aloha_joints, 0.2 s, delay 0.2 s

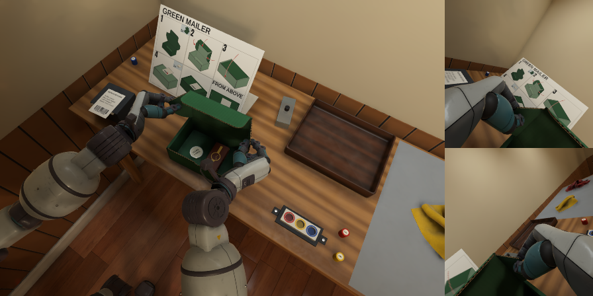R joints 15 22 -32 124 -31 -64 126, 632 -81 175, 77 50 -41, 54 -84 0, 0, tips 22 52 153, 25 69 155, 9 56 79. L joints 5 19 -14 127 -22 -54 113, 626 187 170, 78 -47 -42, -51 -86 0, 0, tips 22 -50 152, 25 -67 155, 9 -56 78. Torso joints 544. Camera 264 -209 832, 42 25 -87, 55 -83 3
[0.089, 0.326, -0.244, 2.213, -0.379, -0.944, 1.966, 0.00, 0.022, -0.050, 0.152, 0.025, -0.067, 0.155, 0.009, -0.056, 0.078, 0.257, 0.378, -0.564, 2.171, -0.548, -1.110, 2.194, 0.00, 0.022, 0.052, 0.153, 0.025, 0.069, 0.155, 0.009, 0.056, 0.079, 0.544]

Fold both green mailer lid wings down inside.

[0.130, 0.145, -0.360, 2.171, -0.778, -1.165, 2.127, 0.00, 0.029, -0.068, 0.145, 0.030, -0.044, 0.145, 0.009, -0.056, 0.078, 0.250, 0.320, -0.602, 2.171, -0.625, -1.161, 2.197, 0.00, 0.025, 0.064, 0.148, 0.027, 0.055, 0.149, 0.009, 0.056, 0.079, 0.544]
